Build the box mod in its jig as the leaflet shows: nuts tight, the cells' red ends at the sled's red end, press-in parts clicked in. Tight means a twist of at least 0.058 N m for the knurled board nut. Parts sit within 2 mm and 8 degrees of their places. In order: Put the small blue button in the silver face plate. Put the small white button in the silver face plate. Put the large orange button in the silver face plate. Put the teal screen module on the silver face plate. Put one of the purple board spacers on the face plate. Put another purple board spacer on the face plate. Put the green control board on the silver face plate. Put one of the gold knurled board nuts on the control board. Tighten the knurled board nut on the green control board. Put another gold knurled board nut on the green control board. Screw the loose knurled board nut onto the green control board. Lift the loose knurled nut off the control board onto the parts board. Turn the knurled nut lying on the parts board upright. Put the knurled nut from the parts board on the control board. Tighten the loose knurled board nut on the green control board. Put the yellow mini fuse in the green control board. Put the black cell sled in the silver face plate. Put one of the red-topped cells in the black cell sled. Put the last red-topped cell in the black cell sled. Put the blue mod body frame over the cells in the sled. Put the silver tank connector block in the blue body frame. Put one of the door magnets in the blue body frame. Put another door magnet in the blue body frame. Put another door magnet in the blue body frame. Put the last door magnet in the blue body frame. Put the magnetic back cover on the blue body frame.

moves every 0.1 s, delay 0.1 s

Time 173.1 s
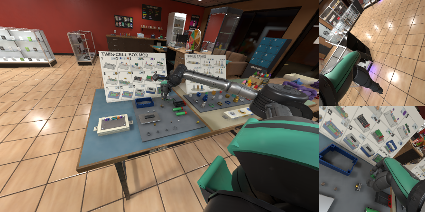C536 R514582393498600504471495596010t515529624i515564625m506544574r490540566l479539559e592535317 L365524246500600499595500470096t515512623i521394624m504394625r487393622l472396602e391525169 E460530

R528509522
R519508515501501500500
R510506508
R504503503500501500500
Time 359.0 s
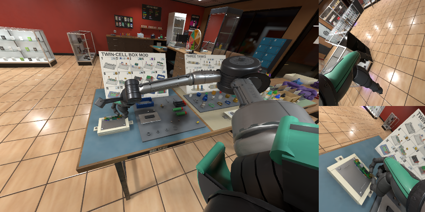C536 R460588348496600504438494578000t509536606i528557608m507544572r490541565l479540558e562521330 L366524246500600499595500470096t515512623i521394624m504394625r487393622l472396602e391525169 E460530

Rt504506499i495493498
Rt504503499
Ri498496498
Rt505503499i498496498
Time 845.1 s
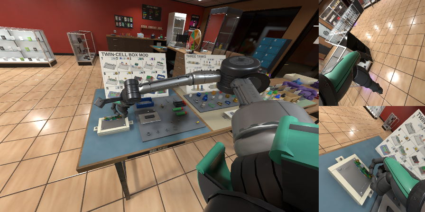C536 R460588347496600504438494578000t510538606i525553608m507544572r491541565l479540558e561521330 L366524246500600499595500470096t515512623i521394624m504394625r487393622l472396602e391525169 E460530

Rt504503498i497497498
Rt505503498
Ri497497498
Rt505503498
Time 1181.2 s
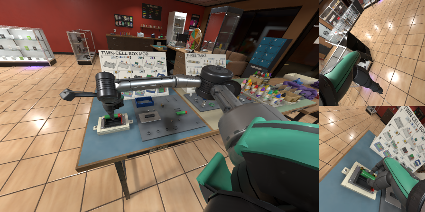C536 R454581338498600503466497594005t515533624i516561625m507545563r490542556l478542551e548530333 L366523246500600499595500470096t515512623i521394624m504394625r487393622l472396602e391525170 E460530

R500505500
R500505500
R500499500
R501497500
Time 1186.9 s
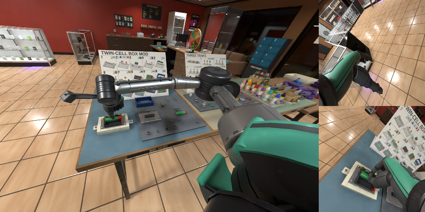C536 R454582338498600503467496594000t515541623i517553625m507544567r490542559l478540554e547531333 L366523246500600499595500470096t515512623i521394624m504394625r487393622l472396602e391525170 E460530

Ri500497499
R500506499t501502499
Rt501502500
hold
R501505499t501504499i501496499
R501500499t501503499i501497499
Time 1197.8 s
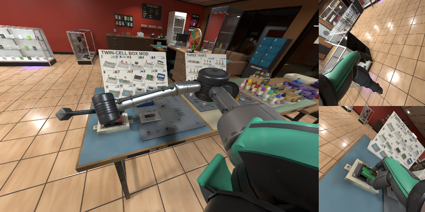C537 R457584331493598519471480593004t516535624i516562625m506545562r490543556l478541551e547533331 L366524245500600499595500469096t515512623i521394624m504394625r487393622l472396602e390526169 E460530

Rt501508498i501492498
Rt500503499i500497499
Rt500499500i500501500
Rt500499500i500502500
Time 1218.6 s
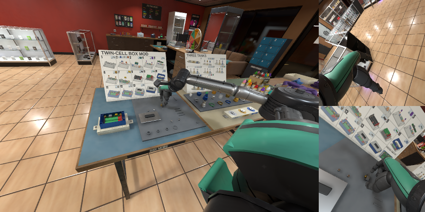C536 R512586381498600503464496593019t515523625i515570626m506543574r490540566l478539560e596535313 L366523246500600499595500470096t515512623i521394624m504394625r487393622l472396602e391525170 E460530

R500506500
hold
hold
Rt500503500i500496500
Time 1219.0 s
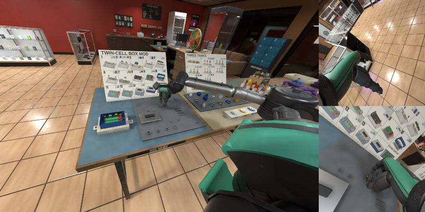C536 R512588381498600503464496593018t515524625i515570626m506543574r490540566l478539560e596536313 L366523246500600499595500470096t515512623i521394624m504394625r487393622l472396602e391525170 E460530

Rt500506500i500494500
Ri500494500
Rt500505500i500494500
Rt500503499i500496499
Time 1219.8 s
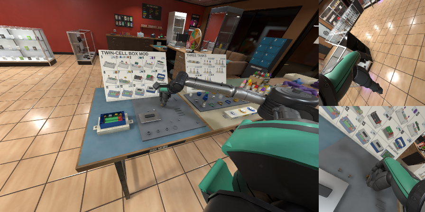C536 R512588381498600503464496593010t515529624i516563625m506544572r490540564l479539558e596536313 L366523246500600499595500470096t515512623i521394624m504394625r487393622l472396602e391525170 E460530

Rm500500497r500500497l501500498
Rm500500497r500500497l500500498
Ri502482494m500500497r500500497l500500498
hold
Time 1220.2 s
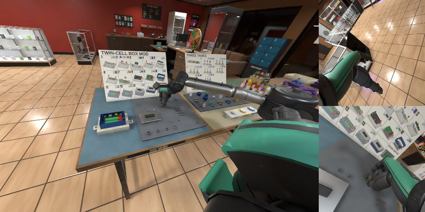C536 R512588381498600503464496593009t515529624i516563625m507544569r490540561l479540555e596536313 L366523246500600499595500470096t515512623i521394624m504394625r487393622l472396602e391525170 E460530

R500499500t502520494m500500497r500501497l500501498
R500495500
R499491499m500500497l500501498
R493487494
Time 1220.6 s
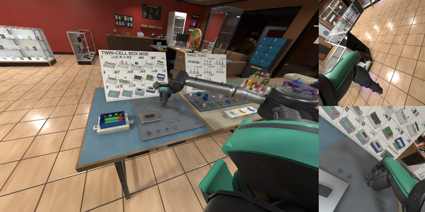C536 R512586381498600503464496593009t515529624i515563625m507544565r490541558l478541553e596535313 L366523246500600499595500470096t515512623i521394624m504394625r487393622l472396602e391525170 E460530

R485484487t502519494m500501498r500501499l500501498
R473483478
R464483471
R460485467r499501499
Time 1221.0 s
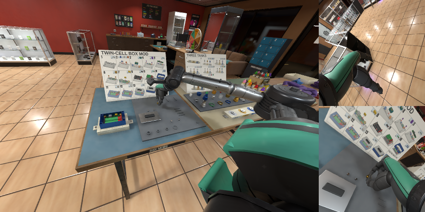C536 R502580373498600503464496593010t515529624i515563625m507545563r490542557l478542551e592535316 L366523246500600499595500470096t515512623i521394624m504394625r487393622l472396602e391525170 E460530

R459487466500501499500e476495520
R459489466e472492520
R458489466
R458492466
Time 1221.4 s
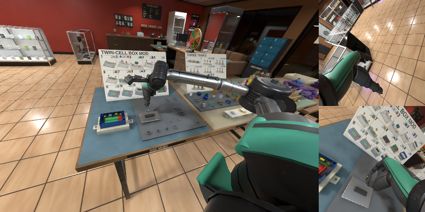C537 R486575356498600504466496594010t515529624i515563625m507545563r490542556l478542551e581533321 L366523246500600499595500469096t515512623i521394624m504394625r487393622l472396602e390525169 E460530

R459495466
R463498469
R469500474e467493511
R479503482e477495507
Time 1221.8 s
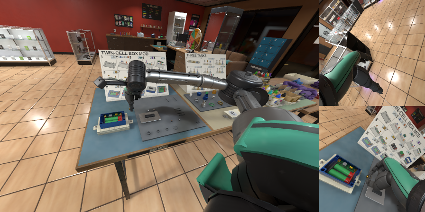C536 R471574346499600503465496593010t515529624i515563625m507545563r490542556l478542551e568532329 L366523246500600499595500470096t515512623i521394624m504394625r487393622l472396602e391525170 E460530

R487504489
R494504495
hold
hold
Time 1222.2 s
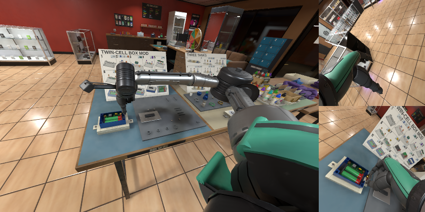C537 R467576341499600503466497594010t515529624i515563625m507545563r490542556l478542551e562531329 L366523245500600499595500469096t515512623i521394624m504394625r487393622l472396602e390525169 E460530

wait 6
R500500500
R499501500
R498503500
R499503500
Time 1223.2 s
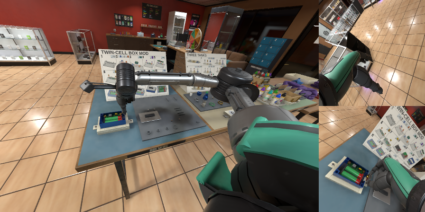C537 R467576341499600503466497594010t515529624i515563625m507545563r490542556l478542551e562531329 L366523245500600499595500469096t515512623i521394624m504394625r487393622l472396602e390525169 E460530

R500503500
hold
R500502500
R500502500
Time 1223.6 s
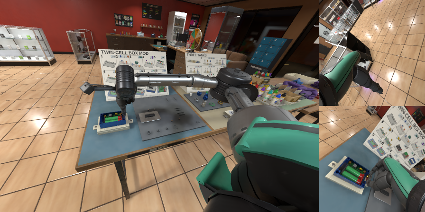C537 R467577341499600503466497594010t515529624i515563625m507545563r490542556l478542551e561532329 L366523245500600499595500469096t515512623i521394624m504394625r487393622l472396602e390525169 E460530

R500502500
R500502500
R501502500
R500499500
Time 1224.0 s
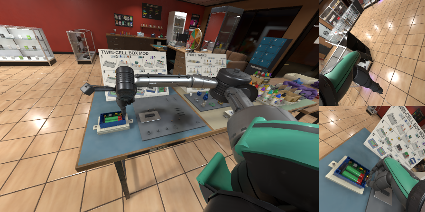C537 R467578341499600503466497594010t515529624i515563625m507545563r490542556l478542551e561532329 L366523245500600499595500469096t515512623i521394624m504394625r487393622l472396602e390525169 E460530

R500499500
hold
hold
hold
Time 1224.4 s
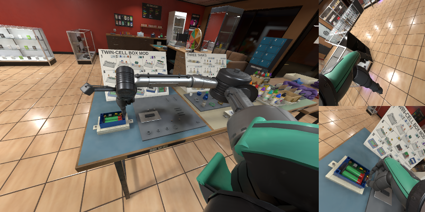C537 R467578341499600503466497594010t515529624i515563625m507545563r490542556l478542551e561532329 L366523245500600499595500469096t515512623i521394624m504394625r487393622l472396602e390525169 E460530

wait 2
R500500500
R500501500
R500501501
R500502501
hold
R500501500
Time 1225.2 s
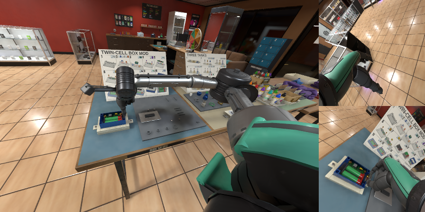C537 R467578341499600503466496594010t515529624i515563625m507545563r490542556l478542551e561532329 L366523245500600499595500469096t515512623i521394624m504394625r487393622l472396602e390525169 E460530

R500501499
hold
R501501499
R501501498
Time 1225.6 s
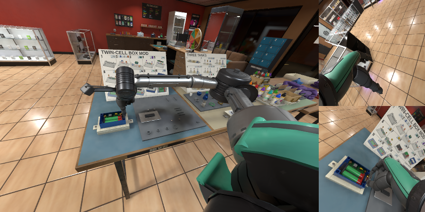C537 R467578341499600503466496594010t515529624i515563625m507545563r490542556l478542551e561532329 L366523245500600499595500469096t515512623i521394624m504394625r487393622l472396602e390525169 E460530

hold
R500501500
hold
R500499501
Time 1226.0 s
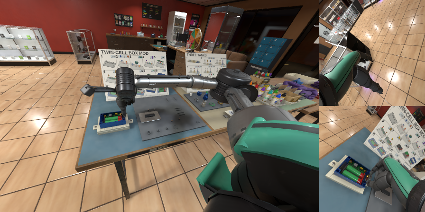C537 R467579340499600503466497594010t515530624i515563625m507545563r490542556l478542551e561532329 L366523245500600499595500469096t515512623i521394624m504394625r487393622l472396602e390525169 E460530

hold
hold
R500500500
R500501500
R500502500
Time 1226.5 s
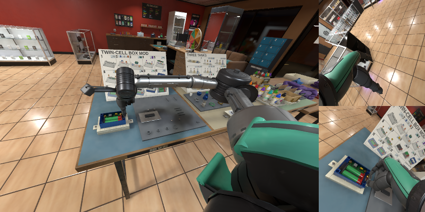C537 R467579341499600503466497594010t515529624i515563625m507545563r490542556l478542551e561532329 L366523245500600499595500469096t515512623i521394624m504394625r487393622l472396602e390525169 E460530

R500502500
R500502500
R500502500
R500502500
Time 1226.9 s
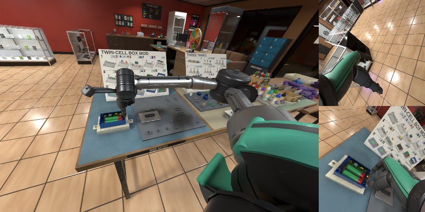C537 R467580341499600503466497594010t515529624i515563625m507545563r490542556l478542551e561533329 L366523245500600499595500469096t515512623i521394624m504394625r487393622l472396602e390525169 E460530

R500502500
hold
hold
Rt501516495i503484495r500501500
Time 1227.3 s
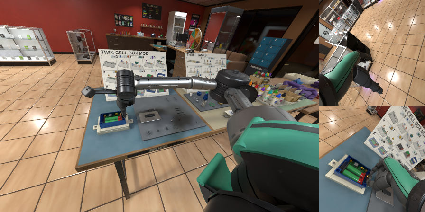C537 R467580341499600503466497594010t515530624i515563625m507545563r490542556l478542551e561533329 L366523245500600499595500469096t515512623i521394624m504394625r487393622l472396602e390525169 E460530

Rt500507498i501493498
Rt500499500i500501500r500499500
Rt500499500r500499500
Rt500498500i500502500
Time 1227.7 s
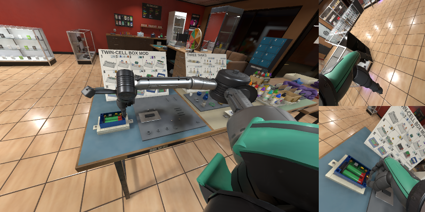C537 R467580341499600503466497594012t515528624i515565626m507545563r490542556l478542551e561533329 L366523245500600499595500469096t515512623i521394624m504394625r487393622l472396602e390525169 E460530

Rt500498500i500502500
Rt500495500i500504500m500500501
Rt500495500m500499505r500498503l500499501
Rt500494500m500498507r500499506l501498505
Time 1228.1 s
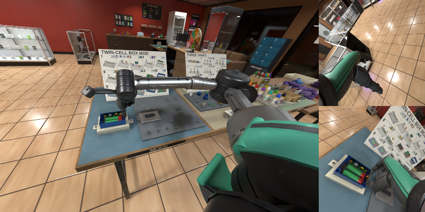C537 R467580341499600503466497594015t515527624i515568626m507545564r490542556l478542551e561533329 L366523245500600499595500469096t515512623i521394624m504394625r487393622l472396602e390525169 E460530

Rm500499507r500499505l500498504
Rm500500506r500500503l501499506
Rt501501500r500500502
Rr500500502l501499504
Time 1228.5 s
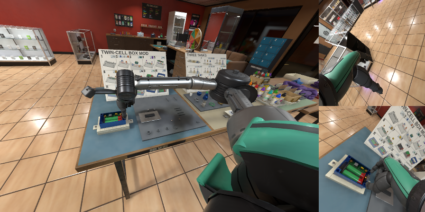C537 R467580341499600503466497594020t515522624i515570626m507543572r490540562l478540557e561533329 L366523245500600499595500469096t515512623i521394624m504394625r487393622l472396602e390525169 E460530

Rt501502500m499500501r500500502l500500502
Rt500502500r500500502l500500501
Rt500502500r500500502
R500497500
R500494500r500500501
R500494500
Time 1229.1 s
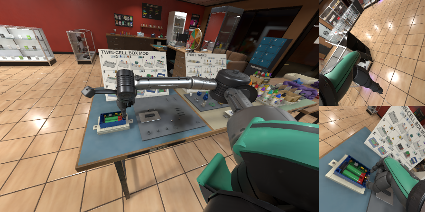C537 R467580341499600503466497594017t515524624i515570626m506543574r490540565l478539559e561533329 L366523245500600499595500469096t515512623i521394624m504394625r487393622l472396602e390525169 E460530

hold
Rt500499500
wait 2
Rt500498501i500504501
Rt500488502i499514502
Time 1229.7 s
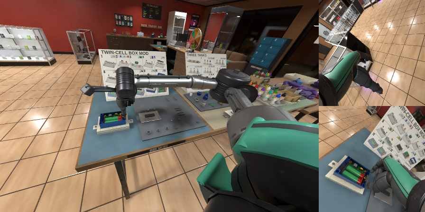C537 R467578341499600503466497594018t515523624i515570626m506543574r490540566l478539559e561532329 L366523245500600499595500469096t515512623i521394624m504394625r487393622l472396602e390525169 E460530

Rt499476501i499526500
Rt500470498i500529497
Rt500476497i500521496
Ri501511497
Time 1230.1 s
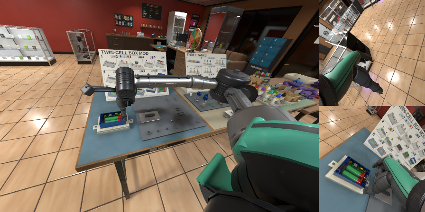C537 R467578341499600503466497594059t515497625i515599625m506543574r490540566l478539559e561532329 L366523245500600499595500469096t515512623i521394624m504394625r487393622l472396602e390525169 E460530

hold
hold
hold
R502499500i500498501
R508497501500497500500t500505501i499487502
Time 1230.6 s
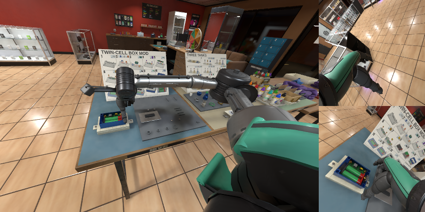C537 R467578341499600503466497594072t515488623i515606623m506543574r490540566l478539559e562532329 L366523245500600499595500469096t515512623i521394624m504394625r487393622l472396602e390525169 E460530

R516494502500494500500t500511501i499482498
R527495503500490501500t500512501i500486497
R536498503500487501500t500511499i500490490
R540502504500485500500t500510493i501489485
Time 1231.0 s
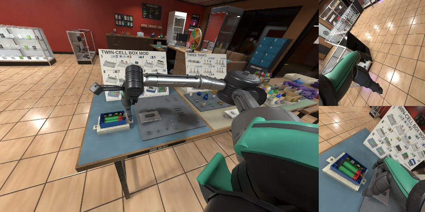C537 R475577342498600503456496590051t515500624i515587622m506543574r490540566l478539559e576533324 L366524245500600499595500469096t515512623i521394624m504394625r487393622l472396602e390525169 E460530

R539504505500485500500t500512486i501489487
R539506505500486500500t501511484i502491493
R539506504500486500500t501510488i501491498
R539507504500485500500t501512495i501489500
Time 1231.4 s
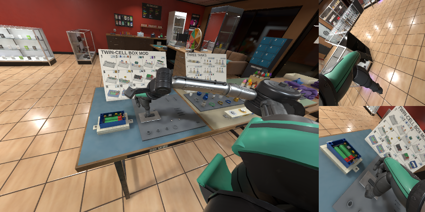C537 R489578343497600503440496580031t516513612i516575608m506543574r490540566l478539559e591535314 L366523245500600499595500469096t515512623i521394624m504394625r487393622l472396602e390525169 E460530

R539508505500485500500t501510498i501495500
R539509505500485500500t501510500i501495500
R539509505500485500500t501507500i501496500e524506464
R539511505500485500500t500505500
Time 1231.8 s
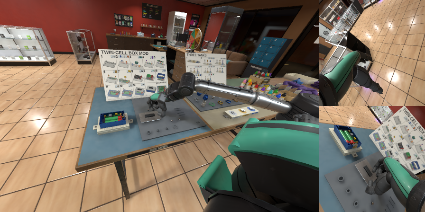C537 R505582345496600503425495565014t517526607i518566608m506543574r490540566l478539559e605536299 L366523245500600499595500469096t515512623i521394624m504394625r487393622l472396602e390525169 E460530

R538512504500486501500t500497499i500497499
R534514503500487500500t500497500i500499500
R528513503500489500500t500501500
R519511503500492500500t500503499i500496499m500500499r500500499
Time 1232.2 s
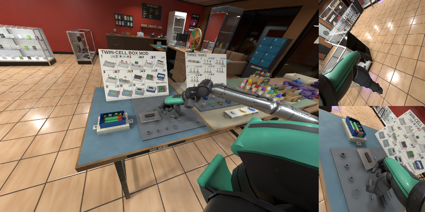C537 R521587347495600503413494549011t517527606i518562608m506543574r490540566l478539559e613538285 L366523245500600499595500469096t515512623i521394624m504394625r487393622l472396602e390525169 E460530

R512509502500496500500t500501500i499500500m500500501r500500501
R505505500500498499500t500502500
R502502500i500502500m500501501r500500501
hold
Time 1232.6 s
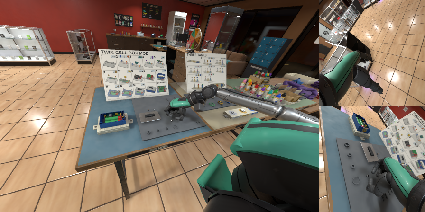C537 R526590348495600503410494542008t517530607i518562608m506543574r490540566l478539559e614538282 L366523245500600499595500469096t515512623i521394624m504394625r487393622l472396602e390525169 E460530

R500500500
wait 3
R497504499
R495509498
R496511498t500503499i500498499m500500499r500500499
